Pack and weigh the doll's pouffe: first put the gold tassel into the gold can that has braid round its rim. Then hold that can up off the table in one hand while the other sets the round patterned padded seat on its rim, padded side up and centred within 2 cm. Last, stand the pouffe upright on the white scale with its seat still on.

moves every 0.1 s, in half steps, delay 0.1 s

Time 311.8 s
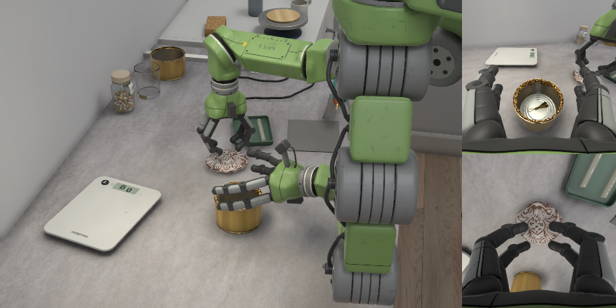C533 R493724608500600500595501533044t518470643i518530643m482530643r482470643e558647568 L500710554415526545547500588126t518574647i518426647m482426647r482574647e545680450

Rt500469501r500468501
Rt500483497i500521497m500520497r500479497
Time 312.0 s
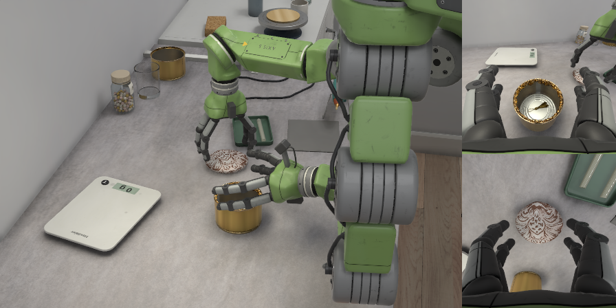C533 R493724608500600500595501533107t518437649i518560649m482560649r482440650e558647568 L500710554415526545547500588126t518574647i518426647m482426647r482574647e545680450

hold
Rt500496499
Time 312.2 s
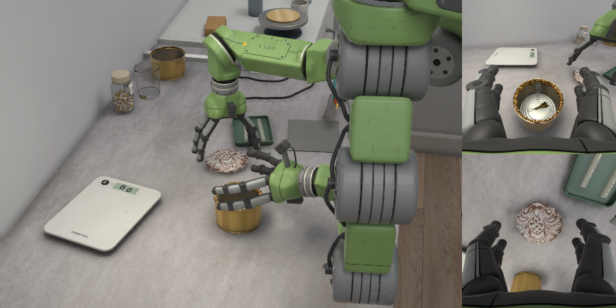C533 R493724608500600500595501533126t518429647i518571647m482571648r482429648e558647568 L500710554415526545547500588126t518574647i518426647m482426647r482574647e545680450

Rt500498500
hold
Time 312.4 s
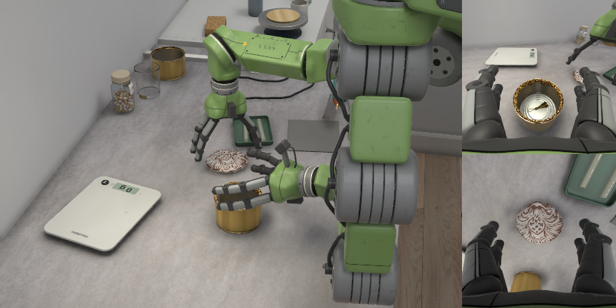C533 R493724608500600500595501533126t518426647i518574647m482573647r482426647e558647568 L500710554415526545547500588126t518574647i518426647m482426647r482574647e545680450

R502500500t500507500i500496500m500496500r500504500 L502504498t500498500i500502500m500502500r500498500
R502506500t500506500i500495500m500495500r500505500 L500516498t500494502i500509503m500509503r500491503
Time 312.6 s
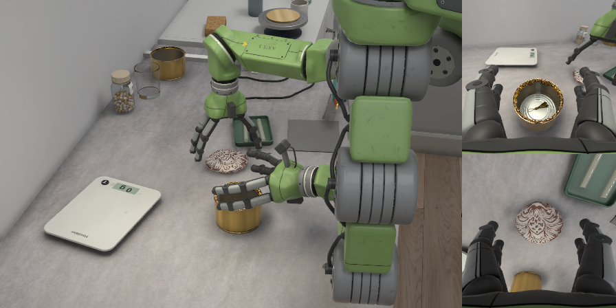C533 R493724608500600500595501533126t518426647i518574647m482573647r482426647e558647568 L500710554415526545547500588126t518574647i518426647m482426647r482574647e545680450

R502514502502502500500i500495500 L500530498t500498500i500502500m500502500r500498500
R502520502t500502500i500496500m500497500r500504500 L500542498498502500500t500494502i500509503m500509503r500491503
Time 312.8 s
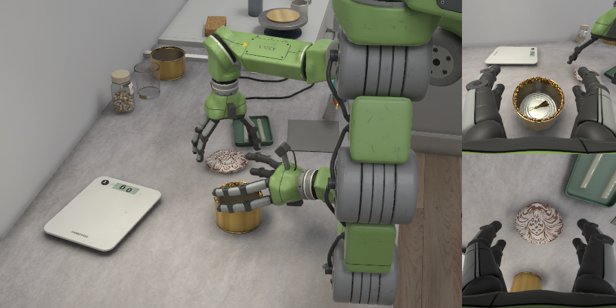C533 R493725608500600500595500532122t518431647i518569647m482569647r482430647e558647568 L499712554415526545547500588124t518570648i518431648m482431648r482569648e545680450

R502522500t500502501i500495501m500495501r500505501 L502550500t500502499i500497499m500497499r500503499
R502520500t500499500i500500499m500500499r500499500 L502548500t500499500i500502500m500502500r500498500
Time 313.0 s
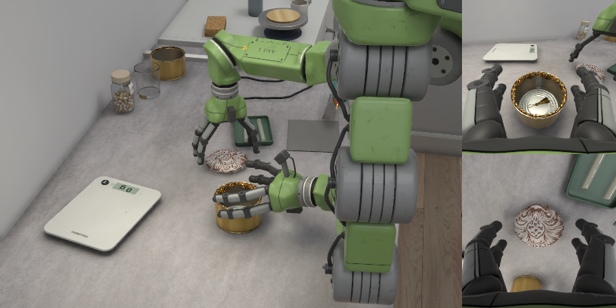C533 R493727608500600500595500532118t518433647i518567647m482567647r482433647e558648569 L499717554415526546548501588119t518568648i518433649m482433649r482567649e545680451

R502520500t500499500i500499500m500499500r500501500 L502544498t500503499i500495498m500495498r500505498
R502516498t500504500i500493501m500494501r500507501 L500538498i500497498m500497498r500503498
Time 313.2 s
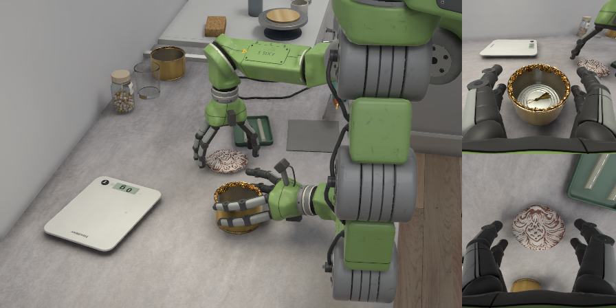C533 R493730608500600500595500532118t518432647i518566647m482566647r482433647e557649569 L499722554415526546548501588121t518569647i518432648m482432648r482568648e546681452

R502514498t500502499i500501500m500501500r500501499 L500530498i500497499m500497499r500503499
R500508498 L502520498
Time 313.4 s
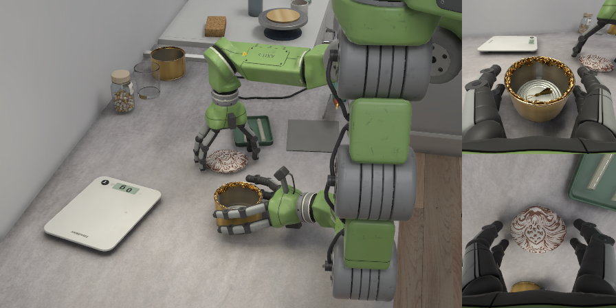C533 R493731608500600500595500532115t518433647i518564647m482565647r482435648e557649569 L499725554415526546548501588125t518571647i518430647m482430647r482570647e546681453

R502506498i500504499m500503499 L502514498
Rt500499500 L502506500
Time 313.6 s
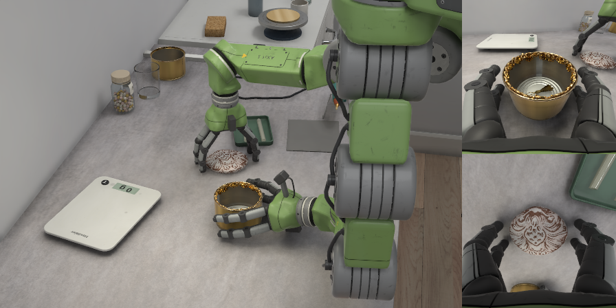C533 R493732608500600500595500532116t518434646i518566647m482566647r482435647e557649569 L499728554415526546548501588126t518571647i518429647m482429647r482571647e546682454

R502500498r500499500
hold
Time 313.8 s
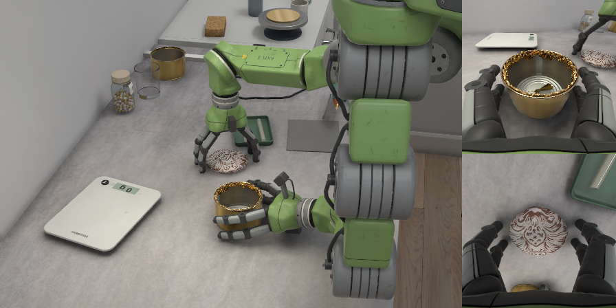C533 R493733608500600500595500532117t518433646i518567647m482566647r482434646e557650569 L499729554415526546548501588126t518572647i518429647m482429647r482571647e546682454

hold
Rt500505500i500496500m500496500r500505500 Lt500496500i500503500m500503500r500497500
Rt500511500i500490500m500490500r500510500 Lt500491500i500509500m500509500r500491500
Rt500512500i500488500m500488500r500512500 Lt500489500i500511500m500511500r500489500
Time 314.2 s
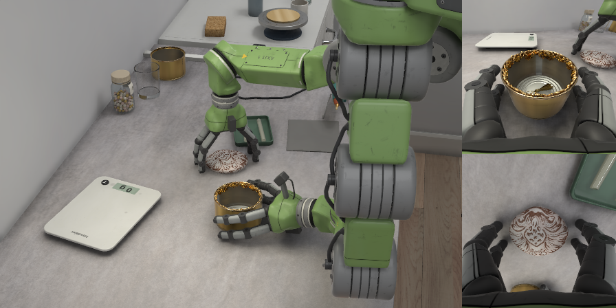C533 R493733608500600500595500532115t518435646i518566647m482565647r482435647e557650569 L499729554415526546548501588125t518570647i518430647m482430647r482570647e546682454

Rt500508500i500488500m500488500r500512500 Lt500491499i500511499m500511499r500489499
Rt500505500i500488500m500488500r500512500 Lt500494499i500511499m500511499r500489499
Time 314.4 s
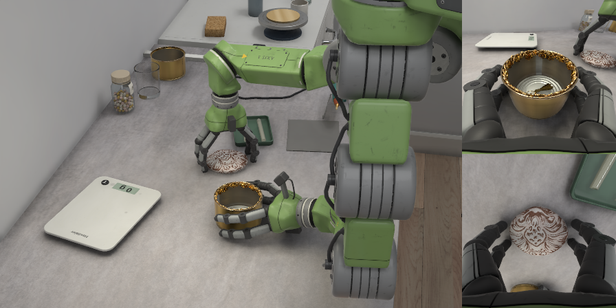C533 R493733608500600500595500532099t518443646i518558647m482558647r482442647e557649569 L499729554415526546548501588109t518563647i518437647m482437647r482563647e546682454

Rt500504500i500495500m500495500r500501500 Lt500495500i500511500m500511500r500489500
Rt500497500i500498500m500498500r500502500 Lt500495500i500504500m500500501r500500501
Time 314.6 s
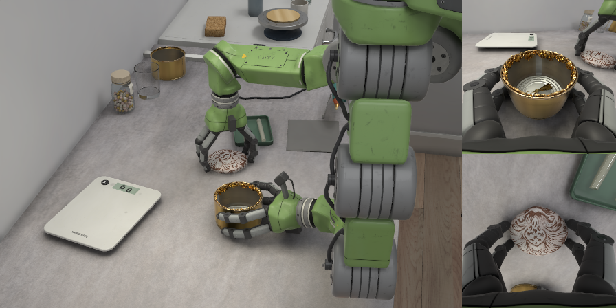C533 R493733608500600500595500532089t518446646i518552646m482554646r482447646e557649569 L499729554415526546548501588097t518558647i518444646m482444646r482557646e546682454

Rt500501501i500490501m500489501r500511501 Lt500495500i500499500m500499500
Rt500504501i500487500m500486500r500514500 Lt500501501i500508501m500509501r500491501
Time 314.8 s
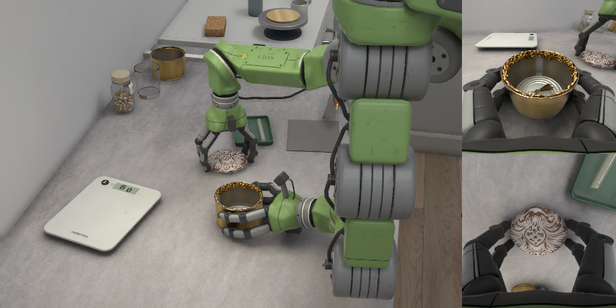C533 R493733608500600500595500532089t518446646i518551646m482553646r482446646e557649569 L499729554415526546548500588094t518556647i518446646m482444646r482557646e546682454

Rr500515500 Lt500497501i500517500m500518500r500483500
Rt500505500i500488500m500487500 Lt500492501i500523500m500523500r500478500
